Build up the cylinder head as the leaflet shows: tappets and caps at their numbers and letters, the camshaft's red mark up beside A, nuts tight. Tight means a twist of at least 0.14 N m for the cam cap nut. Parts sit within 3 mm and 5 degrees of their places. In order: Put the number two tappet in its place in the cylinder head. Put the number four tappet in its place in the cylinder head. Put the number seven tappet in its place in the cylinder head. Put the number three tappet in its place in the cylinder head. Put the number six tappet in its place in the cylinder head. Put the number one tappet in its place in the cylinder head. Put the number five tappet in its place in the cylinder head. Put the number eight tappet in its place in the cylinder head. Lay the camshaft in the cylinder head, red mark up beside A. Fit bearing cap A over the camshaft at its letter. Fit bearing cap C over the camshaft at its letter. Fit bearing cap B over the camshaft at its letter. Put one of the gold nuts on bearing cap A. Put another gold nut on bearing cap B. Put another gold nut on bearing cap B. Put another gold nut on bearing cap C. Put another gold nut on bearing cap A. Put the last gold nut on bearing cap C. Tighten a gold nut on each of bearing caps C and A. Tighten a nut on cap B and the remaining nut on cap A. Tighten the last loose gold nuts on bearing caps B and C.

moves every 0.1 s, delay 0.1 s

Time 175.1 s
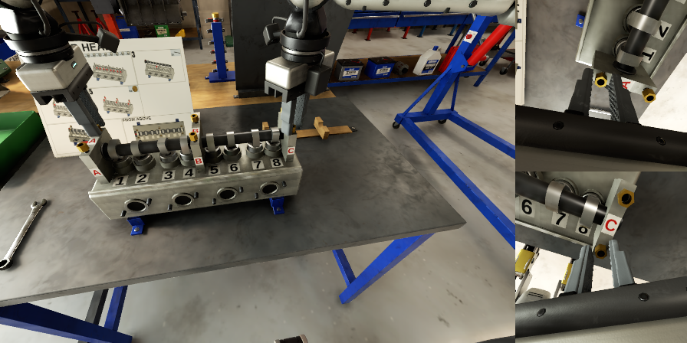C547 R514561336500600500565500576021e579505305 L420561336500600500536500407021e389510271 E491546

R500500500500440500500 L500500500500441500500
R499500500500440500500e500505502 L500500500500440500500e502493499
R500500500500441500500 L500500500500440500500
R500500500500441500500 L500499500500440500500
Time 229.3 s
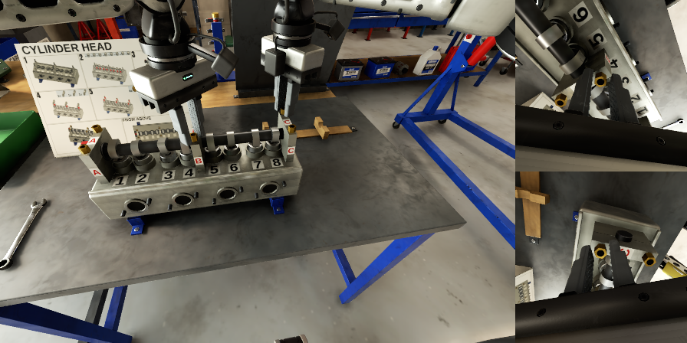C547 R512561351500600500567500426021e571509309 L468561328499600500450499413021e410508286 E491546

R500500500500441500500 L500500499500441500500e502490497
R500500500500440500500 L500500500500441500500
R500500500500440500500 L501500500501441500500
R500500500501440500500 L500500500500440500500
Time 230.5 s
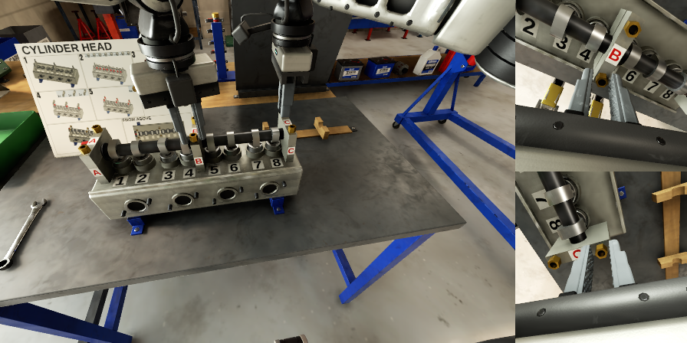C547 R511561351500600500469500595021e571516311 L468561328501600500581500559021e414494281 E491546

R500501500500440500500e500500500 L500500500500441500500
R500500500500441500500 L500499500500440500500
R500499500500441500500 L500499500500440500500e512484494
R500500500500440500500 L500500500500441500500
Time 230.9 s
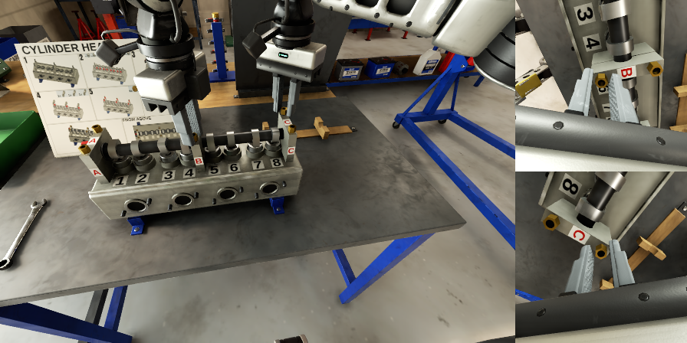C547 R512561351500600500412500547021e571516311 L468561328501600500517499598021e416490280 E491546

R500500500500444500479 L500500500500445500479
R500500500500465500500 L500500500500465500500
R500500500500487500500 L500500500500486500500
hold
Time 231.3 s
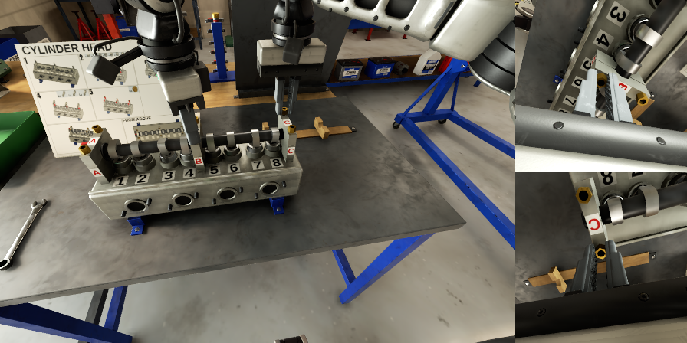C547 R512561351500600500401500485012e571518311 L468561328501600501455500589012e421484277 E491546

R500500500500504500500 L500500500500504500500
R500500500500524500500 L500500500500525500500
R500500500500546499500 L500500500500547500500
R500501500500557499500 L500500500500558500500
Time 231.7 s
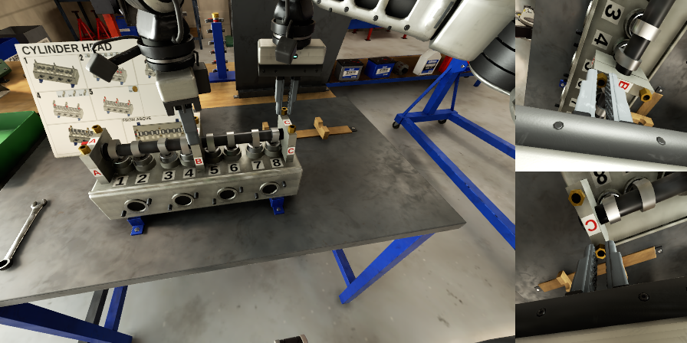C547 R512561351500600500400500508012e571518311 L468561328501600501477499597012e420485277 E491546

R500501500500559500500 L500500500500559500500
R500501500500560500500 L500500500500559500500
R500501500500560500500e499493499 L500500499500559500500
R500501500500560500500 L500500499500560500500
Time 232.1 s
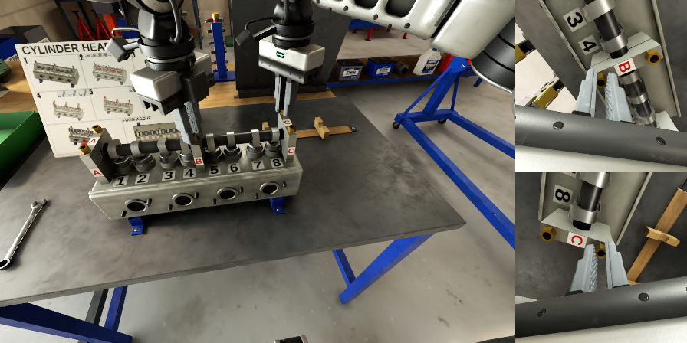C547 R511561351500600500442500581012e571517311 L468561328501600500559499580012e415492280 E491546

R500501500500560500500 L500500499500560500500e496510504
R500501500500559500500 L500500499500559500500
R500501500500559500500 L500500499500559500500
R500501500500560500500 L500500499500560500500
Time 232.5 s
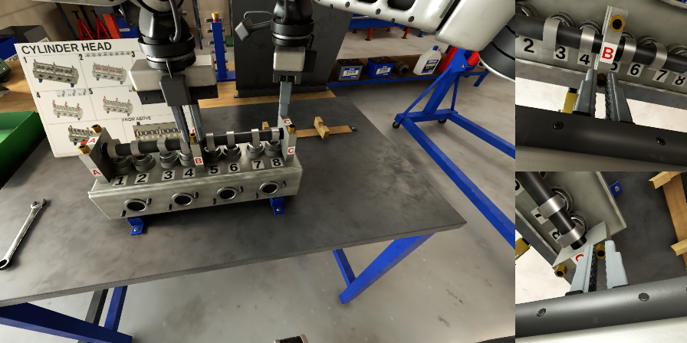C547 R511560351500600500535500594012e570514310 L468561328501600500600499496012e412498283 E491546

R500501500500560500500 L499500499500560500500
R500501500500559500500 L499500499500560500500
R500501500500559500500 L499500499500559501500e498507503
R500501499500560500500 L499500499500559500500
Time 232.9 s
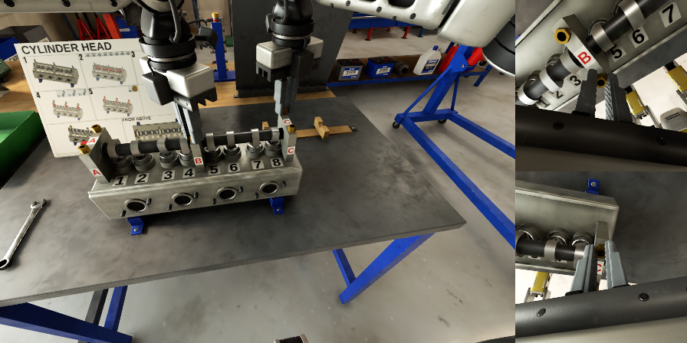C547 R511561351500600500594500533012e570513310 L468561328500600500561500420012e411503284 E491546

R500501499500560500500 L499500499500560500500
R500501499500560500500 L499500499500560501500
R500501499500559500500e499493498 L498500499500559501500
R500501500500559500500 L498500500500559500500e498506501
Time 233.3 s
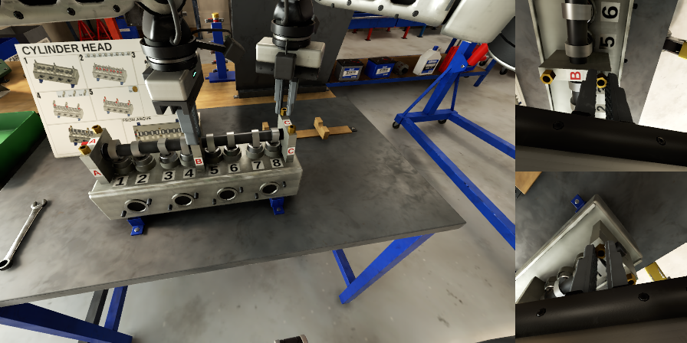C547 R512561351500600500586500449012e570510309 L468561328500600500478500402012e410507286 E491546

R500501500500560500500 L498500500500560500500
R500501500500560500500 L499500500500560500500
R500501500500559500500 L499500500500559501500
R500501500500559500500 L499500500500559500500
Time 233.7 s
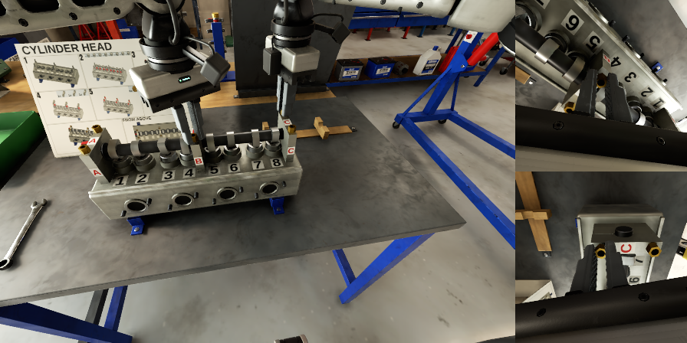C547 R512561351500600500527500404012e570508309 L468561328500600500417500445012e409509286 E491546

R500501500500556500500 L499500501500556500500e499505501
R500501500500536500500 L499500501500536500500
hold
R500501500500502500500
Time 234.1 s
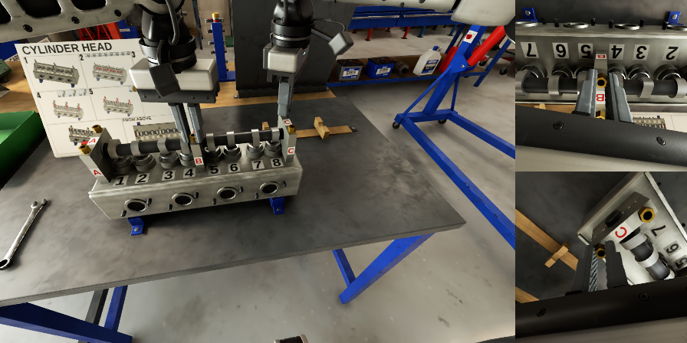C547 R512561351500600500464500407012e570506308 L468561328500600500400500506012e409512287 E491546

hold
hold
R500501500500499500510 L499500501500500500510
R500501500500499500509 L499500501500500500509
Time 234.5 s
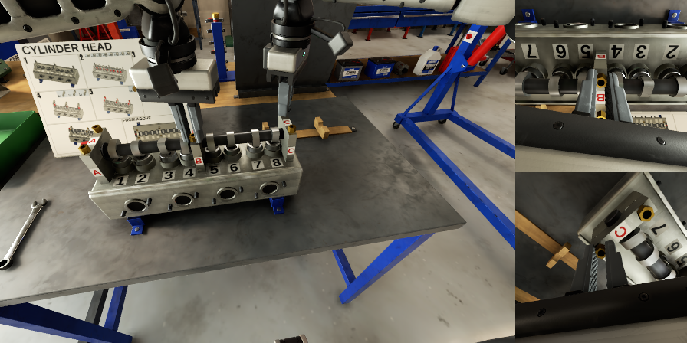C547 R512561351500600500463500407012e570506308 L468561328500600500400500506015e409512287 E491546

L500500500
hold
R499499500500496500500 L501500499500495500500
R499499500500476500500 L501500500500475500500
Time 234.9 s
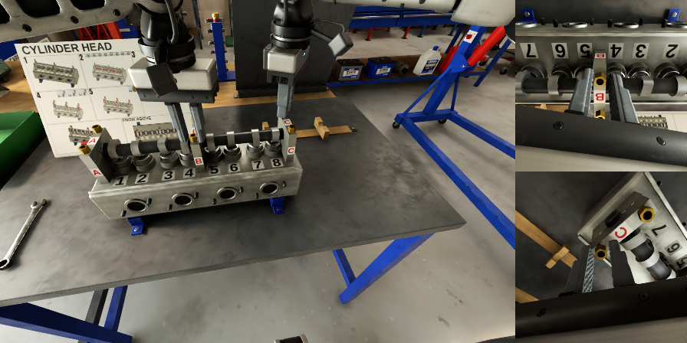C547 R512561351500600500466500406021e570506308 L468561328500600500400500504021e409512287 E491546

R500500500500454500500 L500500500500454500500
R501500500500443500500 L500500500500443500500
R500500500500441500500e501503501 L500500500500441500500e502490498
R499500500500440500500 L500500500500440500500
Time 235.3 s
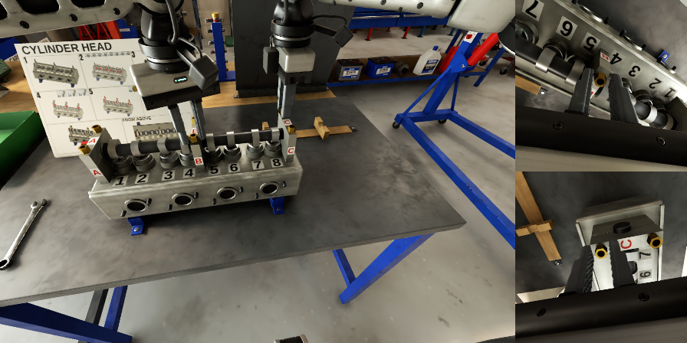C547 R512561351500600500539500408021e570509309 L468561328500600500424500434021e409509286 E491546

R500500500500440500500 L500500500500440500500
R500500500500440500500 L500501500500441500500
R500500500500440500500 L500500500500441500500
R500500500500441500500 L500499500500440500500e503489497
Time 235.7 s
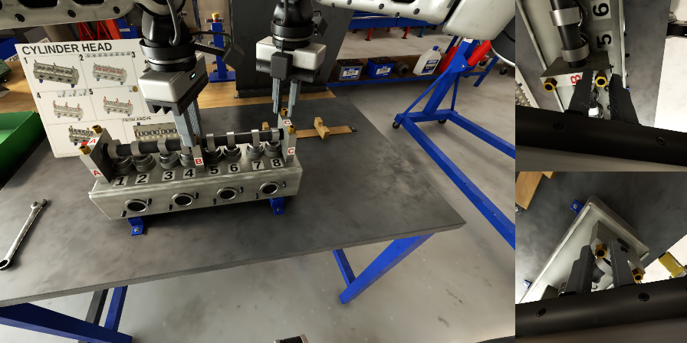C547 R511561351500600500596500471021e570511310 L468561328500600500502500400021e410506285 E491546

R500500500500441500500 L500500500500440500500
R500500500500440500500 L500500500500441500500
R500500500500440500500 L500500499500441500500
R500500500500441500500 L500500500500440500500e504488496
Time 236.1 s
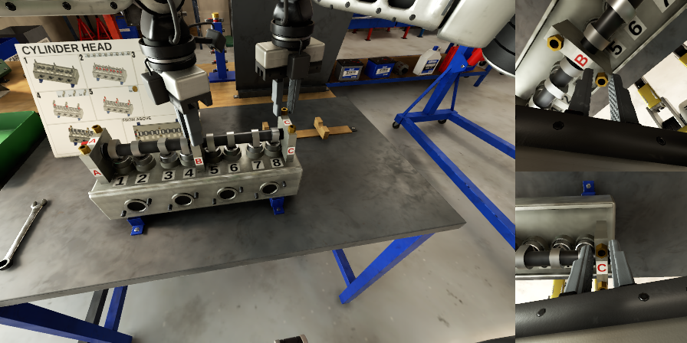C547 R512561351500600500584500555021e570514310 L468561328500600499578500437021e411502284 E491546

R500500500500441500500 L501500500500440500500
R500500500500440500500e500501500 L500500500500441500500
R500500500500440500500 L500500500500441500500
R500500500500440500500 L500500500500440500500
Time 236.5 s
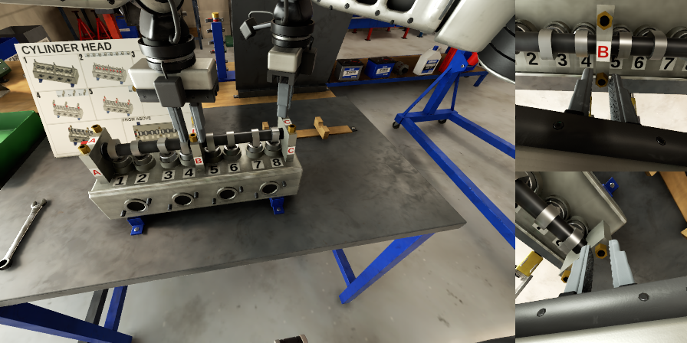C547 R512561351500600500523500597021e570514310 L468561328501600500600499508021e412498283 E491546

R500500500500441500500 L500500500500440500500e507486495
R500500500499441500500 L500500500500441500500
R500500500499440500500 L500499500500441500500
R500501500500440500500 L500500500500440500500
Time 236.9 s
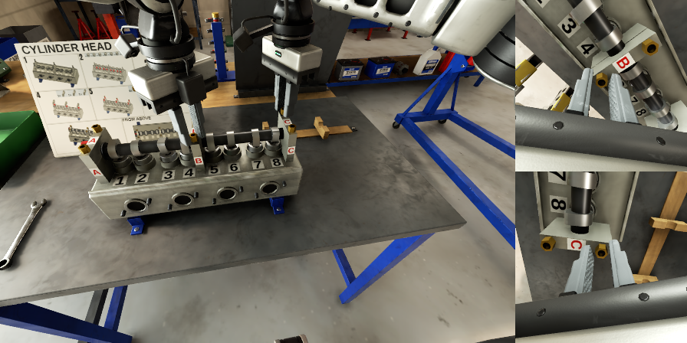C547 R511561351500600500440500580021e570516311 L468561328501600500558499582021e415493281 E491546

R500500500500441500500 L500500500500440500500
R500500500500441500500 L500500500500441500500
R500500500500444500479 L500499500500445500479e513485494
R500500500500464500500 L500500500500465500500
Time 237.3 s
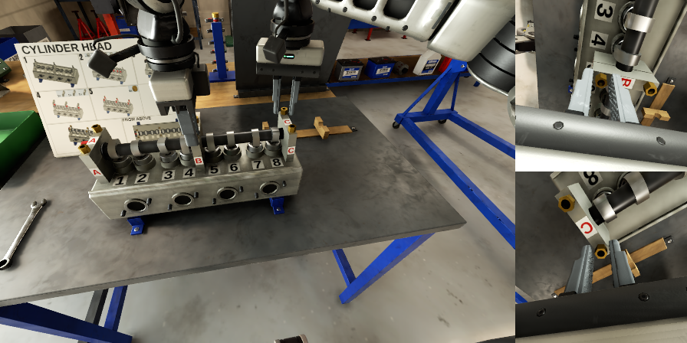C547 R511561351500600500400500506021e570518311 L468561328500600501475499597021e418487278 E491546

L500500500500486500500
R500500500500498500500
R500500500500504500500 L500500500500504500500
R500500500500524500500 L500500500500525500500
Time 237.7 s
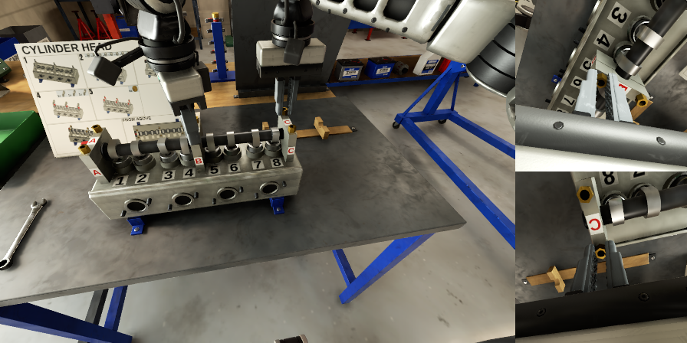C547 R512561351500600500401500485012e570518311 L468561328500600501455499589012e421485277 E491546

R500500500500546500500e500494499 L500500500500547500500
R500500500500557500500 L500500500500557500500
R500500500500560500500 L500500500500559500500
R500500500500560500500 L500500500499560500500
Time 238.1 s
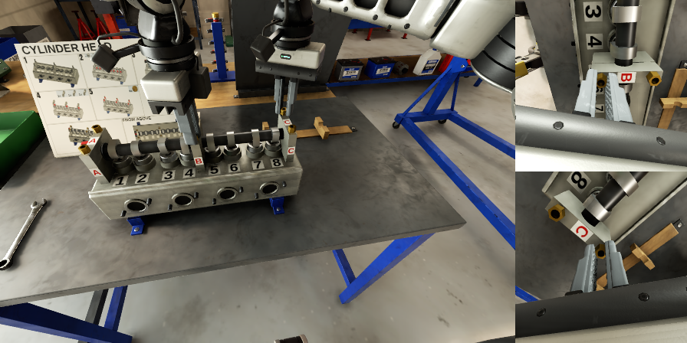C547 R512561351500600500419500558012e570517311 L468561328500600500530499595012e416490280 E491546

R500500500500560500500 L500500499499560500500
R500500500500559500500 L500500499500559500500
R500500500500559500500 L500500499500559500500e495510504
R500500500500560500500 L500500499500560500500
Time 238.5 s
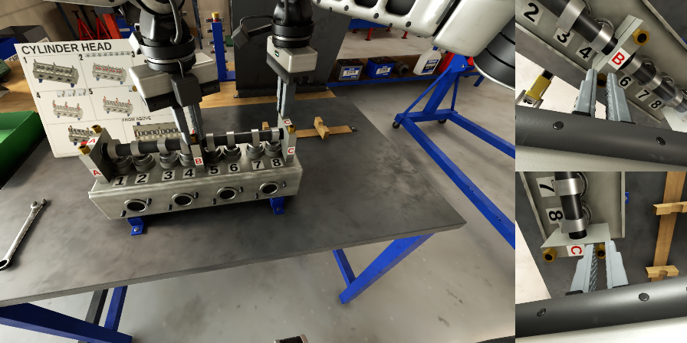C547 R511561351500600500492500600012e571516311 L468561328500600500592500538012e413496282 E491546

R500500500500560500500 L500500499500560500500
R500500500500560500500e499493499 L500500499499559500500
R500500500500560500500 L499500499499559500500
R500500500500559500500 L499500499500560500500
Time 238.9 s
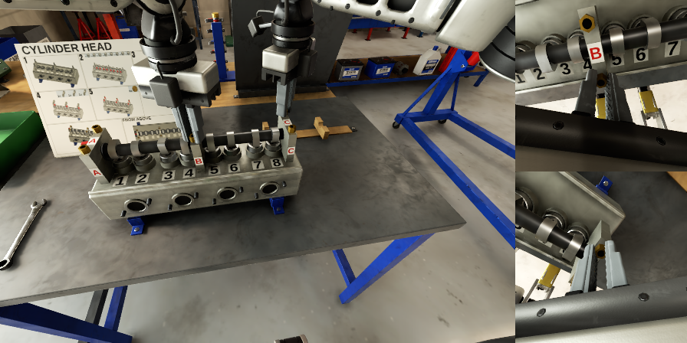C547 R512561351500600500564500577012e571514310 L468561328500600500593500464012e412500284 E491546

R500500500500559500500 L499500499500560500500e497508502
R500500500500560500500 L499500499500559500500
R500500500500560500500 L499500499500559500500
R500500500500559500500 L499500499500560500500
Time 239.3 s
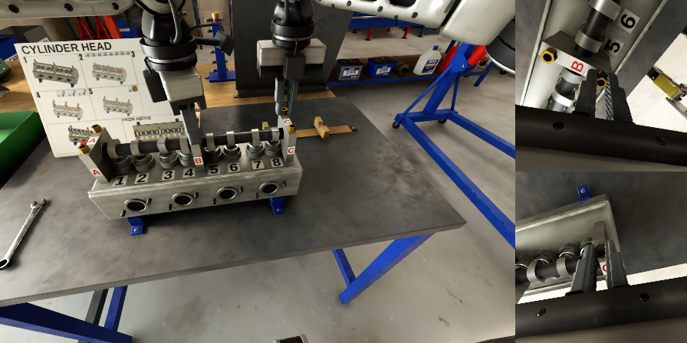C547 R511561351500600500599500490012e571512310 L468561328500600500521500402012e410505285 E491546

R500500500500559500500e499492498 L499500499500560500500
R500500500500560500500 L499500500500559500500
R500500500500560500500 L499500500500559500500e498505501
R500500500500560500500 L499500500500560500500
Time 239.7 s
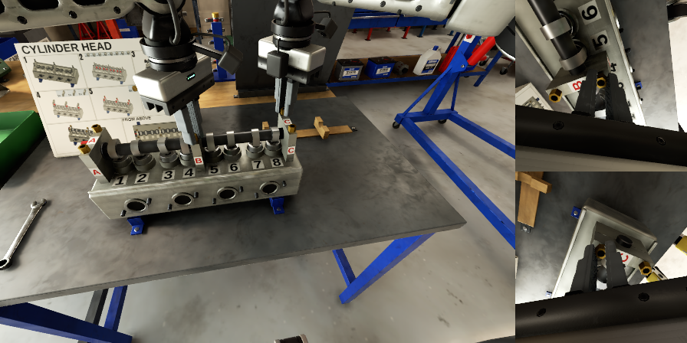C547 R512561351500600500556500417012e570509309 L468561328500600500439500421012e409509286 E491546

R500500500500559500500 L499500500500560500500
R500500500500559500500 L499500500500559500500
R500500500500556500500 L499500500500555500500
R500500500500536500500 L499500501500535500500
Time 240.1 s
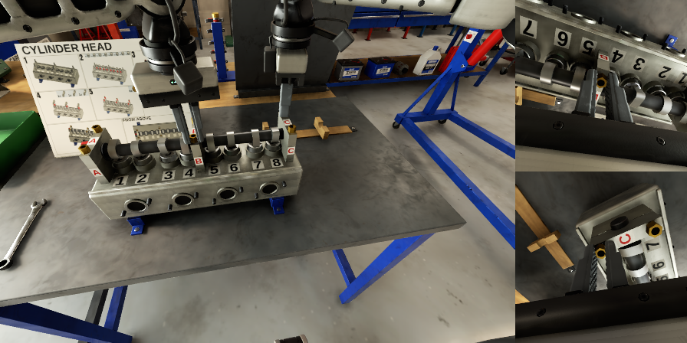C547 R512561351500600501475501403012e570507308 L468561328500600500400500494012e409512287 E491546

L499500501500514500500
R500500500500502500500
hold
hold
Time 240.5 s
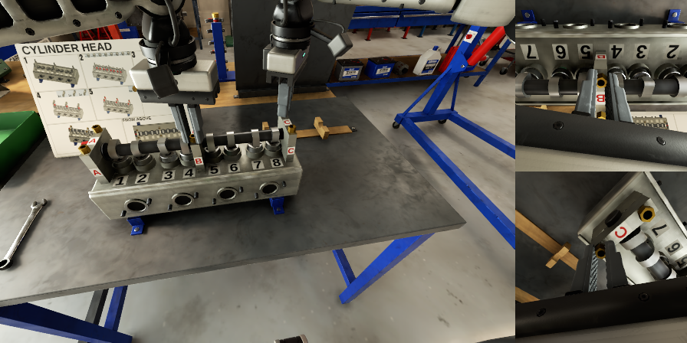C547 R512561351500600501464501407012e570506308 L468561328500600500400500507012e409513287 E491546

R500500500500500500510 L499500501500499500510
R500500500500500500509 L499500501500499500509
hold
hold
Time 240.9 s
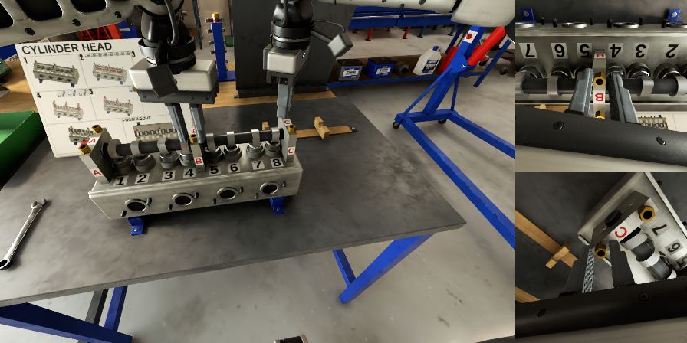C547 R512561351500600501463501407021e570506308 L468561328500600500400500506021e409513287 E491546

R500500500500496500500 L501500499500496500500
R500500500500476500500 L501500499500476500500e501492498
R500500500500454500500 L501500500500454500500
R500500500500443500500 L500500500500442500500
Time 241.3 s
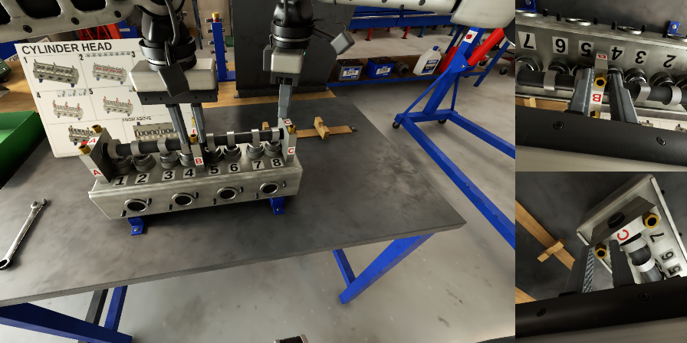C547 R512561351500600501486501401021e570507308 L468561328500600500402500483021e409512287 E491546

R500500500500440500500 L500500500500440500500
R500500500500440500500 L499500500500441500500
R500500500500440500500 L500500500500441500500
R500500500500441500500e499502501 L500500500500440500500e502490498
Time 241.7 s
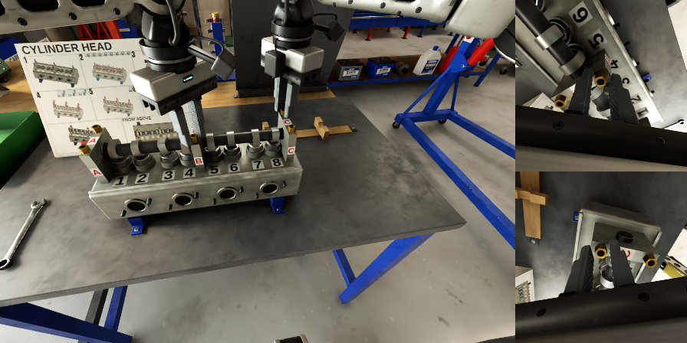C547 R512561351500600500575500433021e571511309 L468561328500600500459500409021e410508286 E491546

R500500500500441500500 L500500500500440500500
R500500500500440500500 L500499500500440500500
R500501500500440500500 L500500500500441500500
R500500500500440500500 L500500500500441500500e503489497
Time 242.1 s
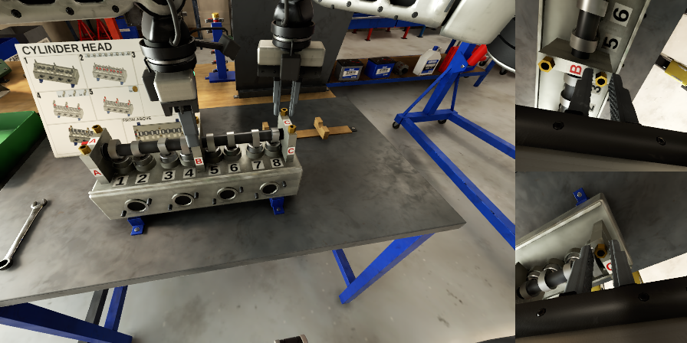C547 R512561351500600500599500514021e571513310 L468561328500600499544500410021e410504285 E491546

R500500500500441500500 L501500499500441500500
R500500500500441500500 L500499499500440500500
R500500500500440500500 L500500500500440500500
R500500500500440500500 L500500501500440500500
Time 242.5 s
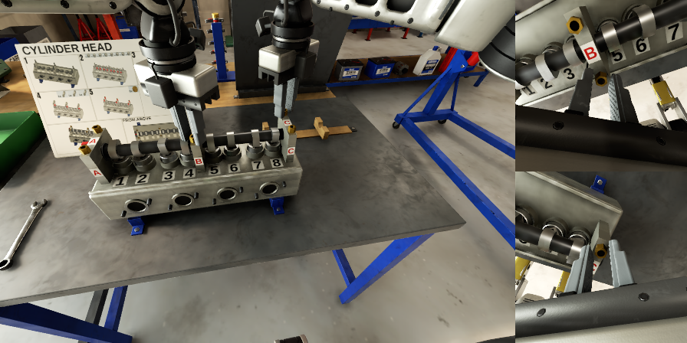C547 R512561351500600500562500578021e570514310 L468561328500600500594499466021e411501284 E491546

R500500500500440501500 L501500500500441500500e506487495
R500500500500441501500e501501500 L500500500500441500500
R500500500500441500500 L500500500500440500500
R500499500500440500500 L500500500500440500500
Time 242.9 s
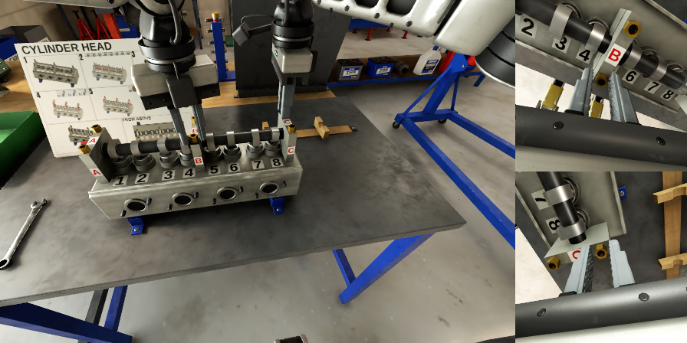C547 R512561351500600500469500595021e571516311 L468561328501600500581499559021e414495282 E491546

R500501500500440500500 L500500500500441500500
R500500500500441500500 L500499500500441500500
R500500500500441500500 L500500500500440500500
R500500500500440500500 L500500500499440500500e512485494
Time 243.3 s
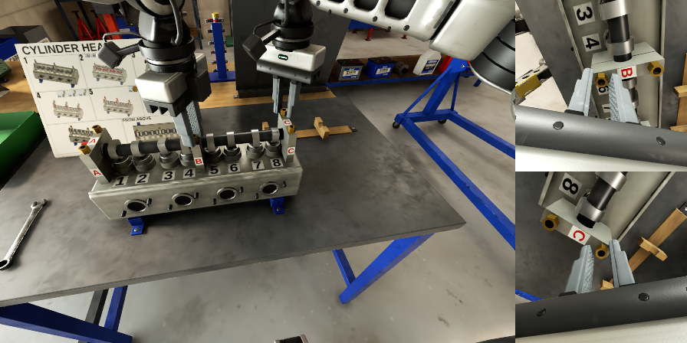C547 R511561351500600500412500547021e571517311 L468561328501600501518499598021e416491280 E491546

R500501500500444500479 L499500500499445500479
R500500500500464500500 L500499501500465500500
L500500500
L500500500500498500500
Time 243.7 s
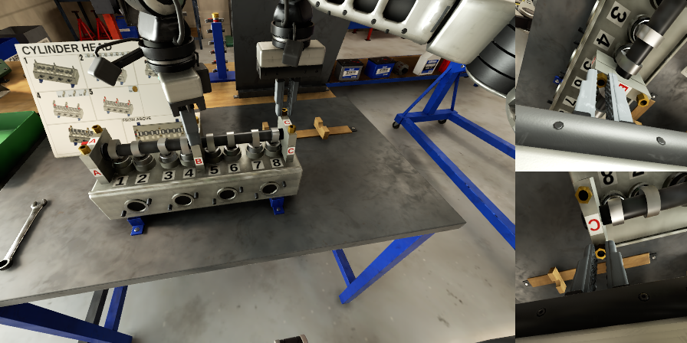C547 R512561351500600500401500485012e570519311 L468561328500600500455500589012e420486278 E491546

R500500500500504500500 L500500500500504500500
R500500500500524500500 L500500500500524500500
R500500500500545500500 L500500500500546500500
R500500500500556500500e500494499 L500500500500557500500
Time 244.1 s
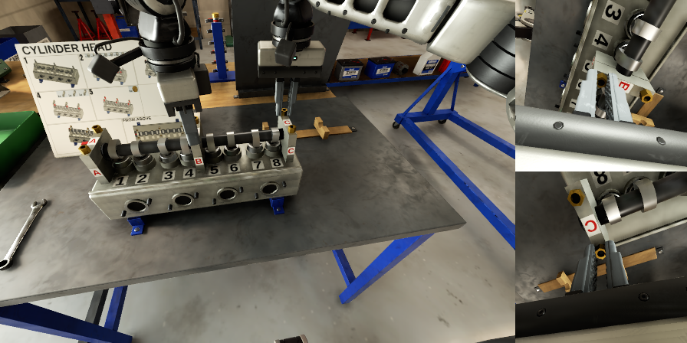C547 R512561351500600500402500518012e571518311 L468561328500600500487500599012e418488279 E491546

R500500500500558500500 L500500500500559500500
R500500500500559500500 L500500500500559500500
R500500500500559500500 L500500499500558500500
R500500500500558500500 L500500499500559499500
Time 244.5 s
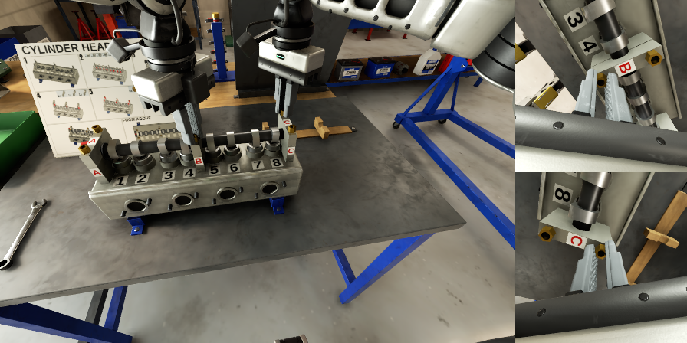C547 R512561351500600500440500580012e571517311 L468561328500600500559500581012e415493281 E491546

R500500500500558500500 L500500499500559499500e494510503
R500500500500559500500 L500500499500559500500
R500500500500559500500 L500500499500559500500
R500500500500558500500e499494499 L500500499500559500500
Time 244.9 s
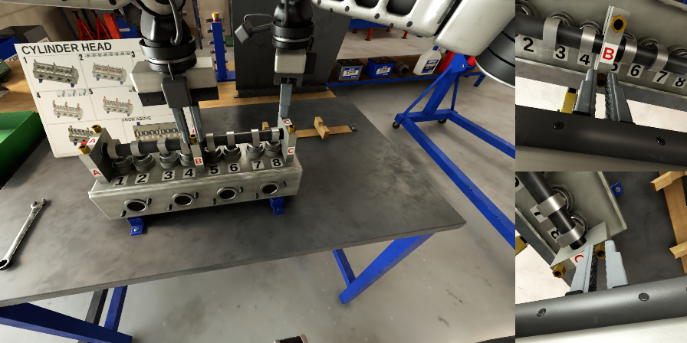C547 R512561351500600500532500595012e571515311 L468561328500600500600500497012e412499283 E491546

R500500500500558500500 L499500499500559500500
R500500500500558500500 L499500499499559500500
R500500500500559500500 L499500499499559500500e497508503
R500500500500559500500 L499500499500559500500
